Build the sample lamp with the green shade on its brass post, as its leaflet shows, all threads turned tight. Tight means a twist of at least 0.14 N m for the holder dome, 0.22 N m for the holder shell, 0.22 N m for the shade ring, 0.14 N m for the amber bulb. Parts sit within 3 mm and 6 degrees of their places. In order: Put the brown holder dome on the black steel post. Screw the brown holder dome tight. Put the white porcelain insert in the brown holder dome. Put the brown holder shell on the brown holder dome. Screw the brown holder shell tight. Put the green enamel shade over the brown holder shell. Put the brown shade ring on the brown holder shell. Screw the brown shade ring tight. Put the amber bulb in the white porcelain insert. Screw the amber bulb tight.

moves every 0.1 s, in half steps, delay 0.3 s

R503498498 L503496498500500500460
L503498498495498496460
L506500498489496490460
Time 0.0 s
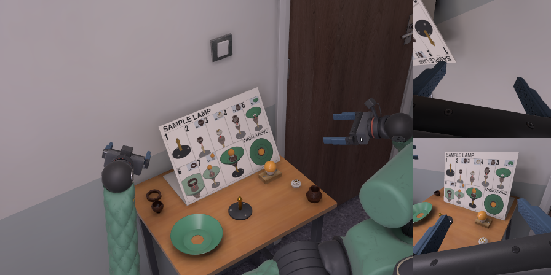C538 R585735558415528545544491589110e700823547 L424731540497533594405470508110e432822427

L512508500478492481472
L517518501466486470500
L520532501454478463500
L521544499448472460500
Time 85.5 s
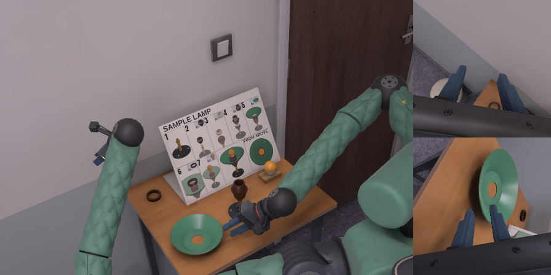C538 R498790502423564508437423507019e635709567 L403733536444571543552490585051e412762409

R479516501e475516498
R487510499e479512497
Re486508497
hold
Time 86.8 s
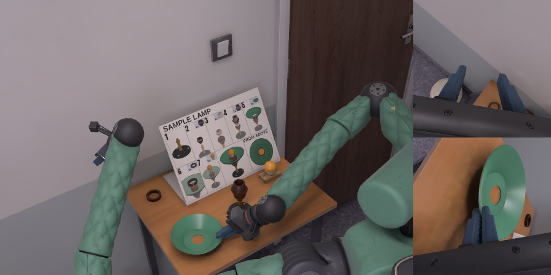C538 R490797503423564508437423507003e627715566 L403733536444571543552490585051e412762409

R503472498
R508444502500502500500
R517422508500506500500
R530406516499510498500e533420481
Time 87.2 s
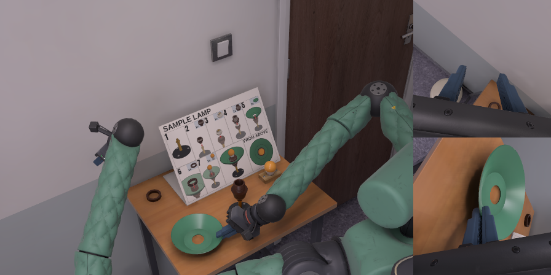C538 R490796503424564508436423507003e628714566 L403733536444571543552490585051e412762409

R540398524499514498500e547406477
R552392533499518498500e560410475
R561400539499522498500e570422478
R574410547500526500500e580432479
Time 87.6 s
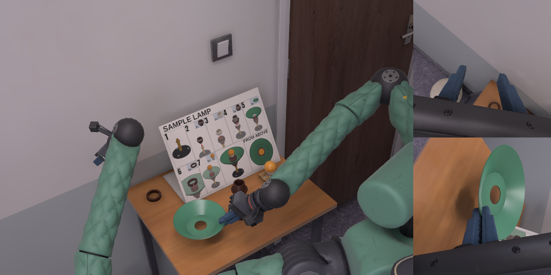C538 R495779506425565512436424511003e633701564 L403733536444571543552490585051e412762409

R582430552502528499500
R585456554500530500500
R579478551501530502500e563488497
R561496539501522502500e542498501
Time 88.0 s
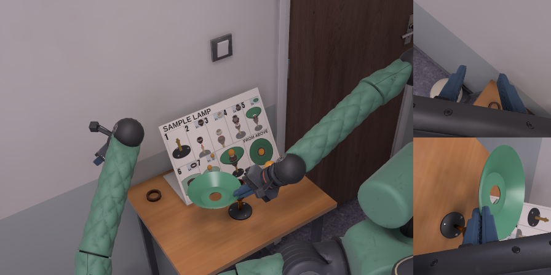C538 R509760515429566524438425522003e650682559 L403733536444571543552490585051e412762409

R541504526501514502500e524506504
R520506513501508502500
hold
hold
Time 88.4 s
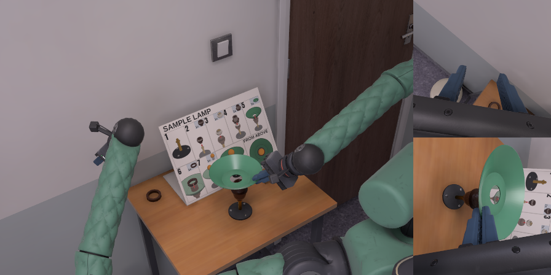C538 R523756525434566537443425533003e665677557 L403733536444571543552490585051e412762409

hold
R503502498
R503508498501500502500
R502514499504500502500
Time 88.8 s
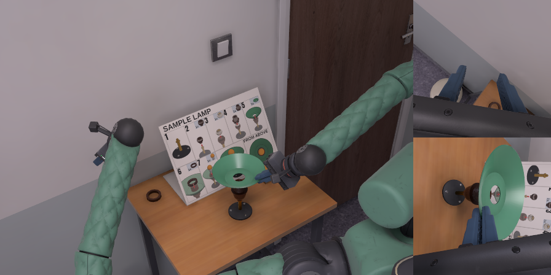C538 R525757526435565539444424534003e667678557 L403733536444571543552490585051e412762409

R502518499
R502518499
R502516499
R503512498
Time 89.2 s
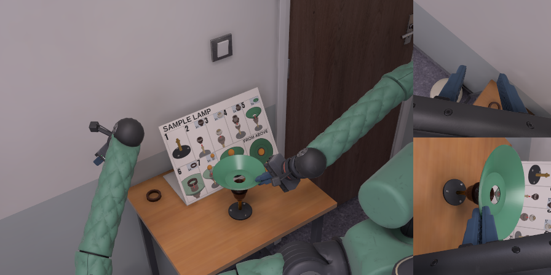C538 R525760526435564540445423533003e666680558 L403733536444571543552490585051e412762409

R503508498
R501504497
R502502499
hold
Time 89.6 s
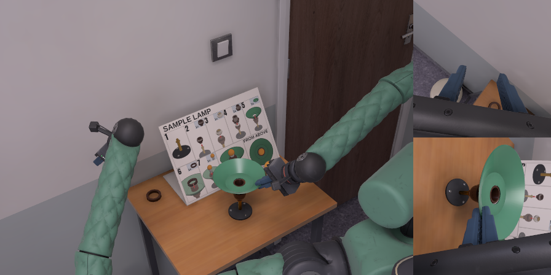C538 R525763526434564540445423533003e665683560 L403733536444571543552490585051e412762409

hold
hold
R502504496
R502512496e490512507
R502520499e487518509
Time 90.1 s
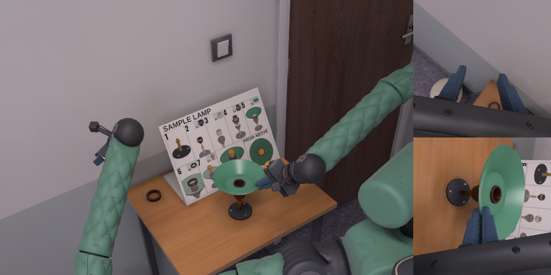C538 R525764526435564540445423533003e664684561 L403733536444571543552490585051e412762409

R502522499e486522512
R502516499e488520510
R503510498e491514508
Re493510504
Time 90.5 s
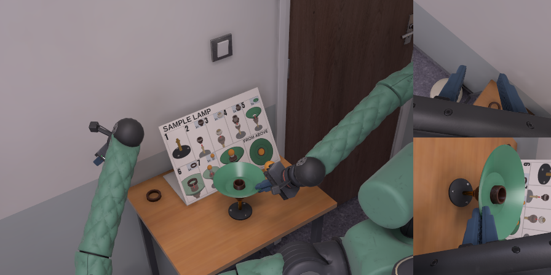C538 R525768526435564540445423533003e663686561 L403733536444571543552490585051e412762409

hold
hold
R502498499
hold
